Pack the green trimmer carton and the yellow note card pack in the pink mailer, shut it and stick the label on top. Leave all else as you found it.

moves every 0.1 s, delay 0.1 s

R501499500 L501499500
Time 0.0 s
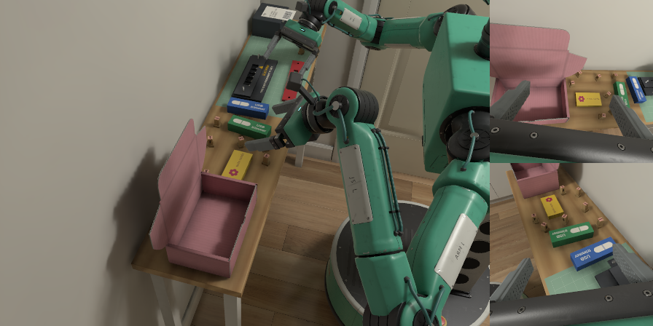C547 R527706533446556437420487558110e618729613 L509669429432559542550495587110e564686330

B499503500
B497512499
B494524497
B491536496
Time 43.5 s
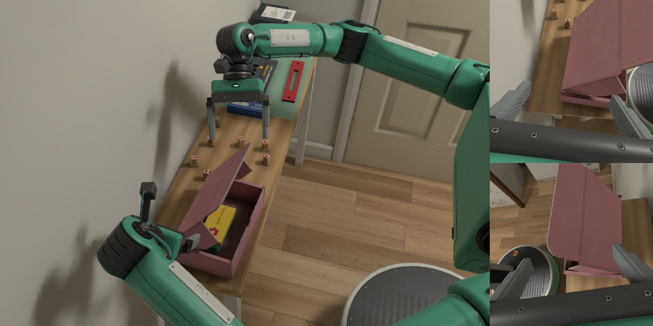C547 R496685437503573431402516513110e570677521 L462701389518572567595506468108e525692302

R502480482492506483500 L494496510501491488500
R502482482492506484500 L496496510501492489500
R501483481493506484500 L498497511501493489500
R501484479493506483500 L500499512501493489500
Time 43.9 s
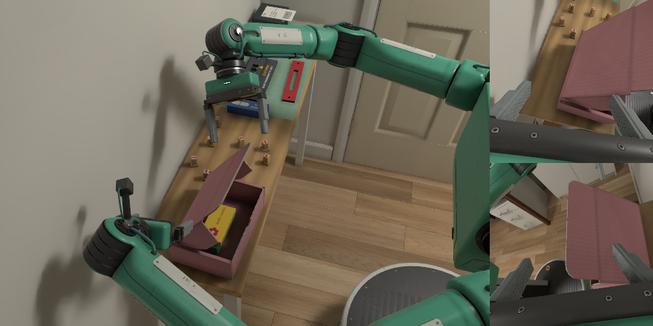C547 R497678431513564424409538517110e566676515 L458700392522568570597491479108e522691308

R501485478492506483500 L501501512501493489500
R501488478492506483500 L504502513501492488500
R501489478492506483500 L505502514501491486500
R501490477493506484500 L507502514501491486500
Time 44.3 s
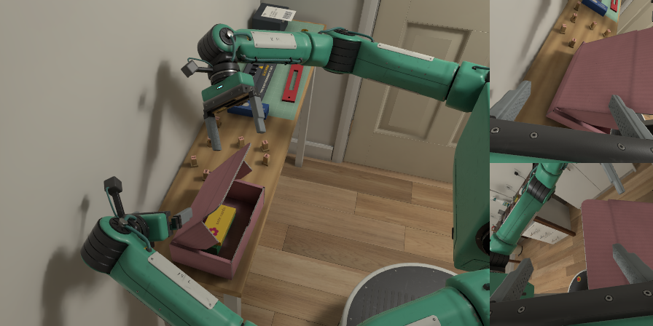C547 R496672421521550416426564520110e563677509 L458701397526562574596472490108e521692311

R501491477493506484500 L507503512501491487500
R501492476493506483500 L508503511501492488500
R501493478493506484500 L507502510501493489500
R501494480493505485500 L507501509501493490500
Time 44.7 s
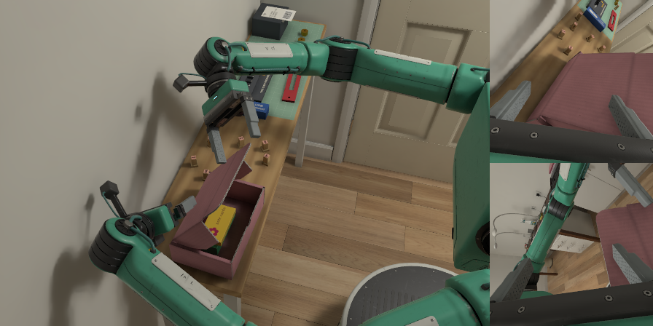C547 R496668411523535409445582518110e560680504 L461702402528556578589454501108e522696312

R501495483494504487500 L506502508500494491500
R501496485495504489500e498506494 L506501507500495492500
R503499487496504492500 L505502506501496493500
R513510490 L504509504501497496500
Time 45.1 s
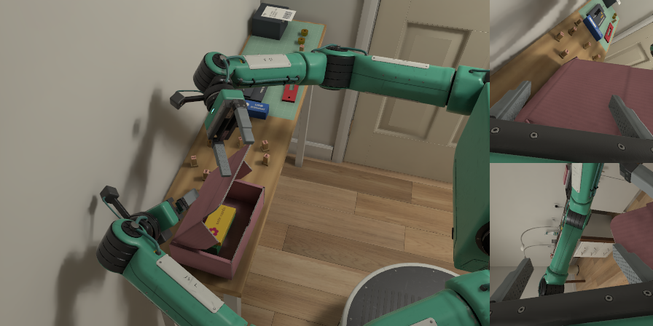C547 R496666402523523405464592513110e559683501 L463703406528552581581442509108e523698311

R524522490 L504517503
R530527491 L507522506
R531528490501500502500 L509524510
R531530491502500505500 L511524513
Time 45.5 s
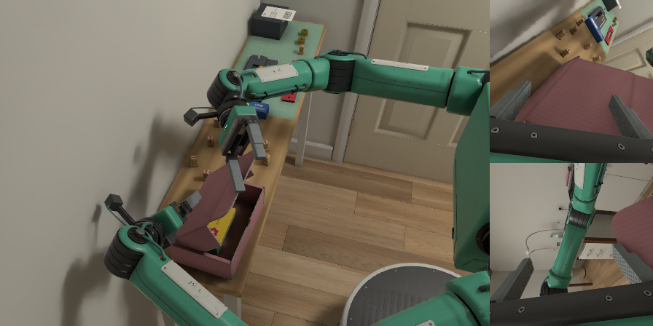C547 R504673398522520404467594512110e562690505 L464709408528550582579439510108e524702310

R529530491503500507500 L512520513
R525528493503499509500 L514513511
R520524494504499510500 L514507508
R514521496505500511500 L509502505
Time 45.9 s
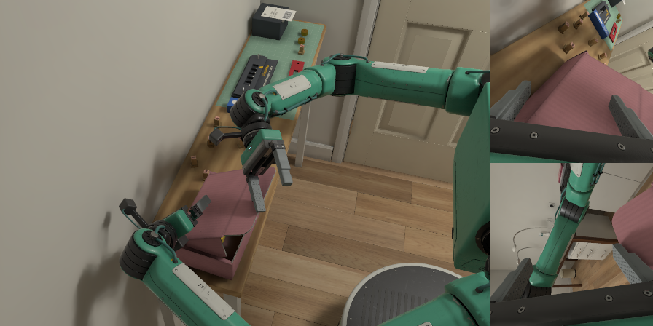C547 R515686394520525405459590515110e566697511 L469718412528550582579439510108e526707310

R511519497505500513500 L505501502
R509520498505500515500 L503501500
R507522499506500516500
R505523499506500516500 L503500500
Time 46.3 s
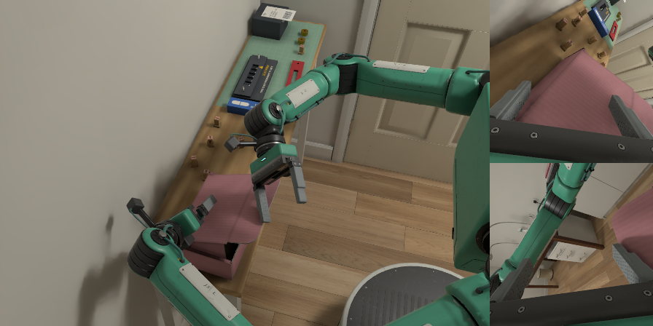C547 R520695392514535407443579521110e568697514 L471720414528550582579439510108e526708309

R504521500506500516500 L503500500
R502519501506500516500
R499519502507500517500 L504501499
R496521502507501517500
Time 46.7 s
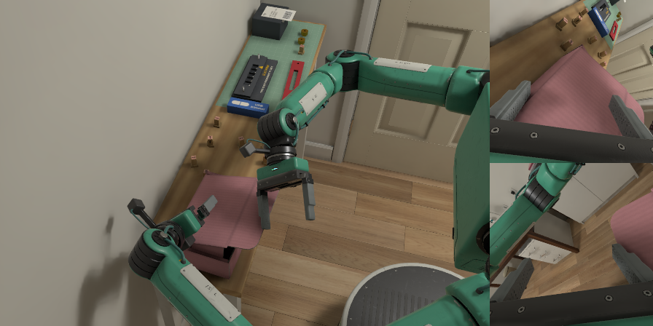C547 R522704391505545411426562527109e570697516 L471720413527550582579440510109e527708309

R492522503506501518500 L505501500499500498500
R488523505506501519500e502495505
R485523507507502520500e502494505
R486517506506502518500e501495503
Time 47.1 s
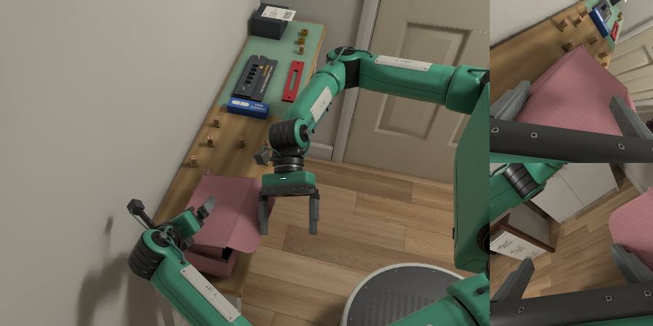C547 R522712391497552414415544530107e571695518 L471720413526550582580441510110e527708308

R492512504504501514500 L505500501
R493509504504501511500
R492509504504500511500
R490510504505500513500
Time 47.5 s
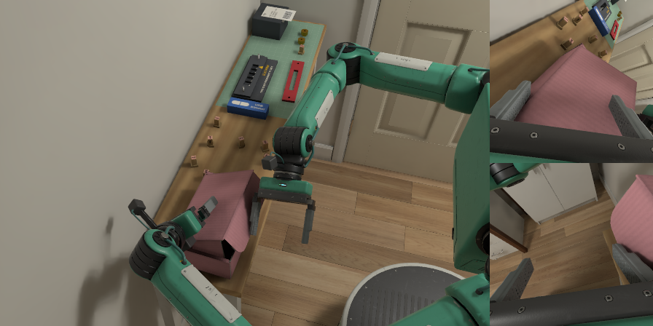C547 R517719393482556419408519534110e571693519 L472720413527550582579440511108e527708308

R488511505505500516500
R487510505506500518500 L503500501500501500500
R488508505506501517500
R492504503504501511500 L503500501
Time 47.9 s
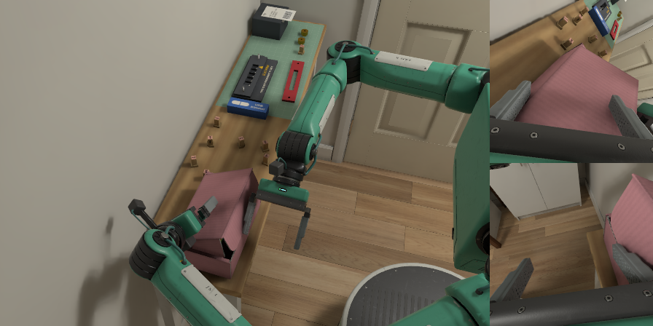C547 R514724394472557423406500534110e571692520 L472720413527550582579440511108e527708308

hold
L503500501499500499500
R500499501500500500500
hold
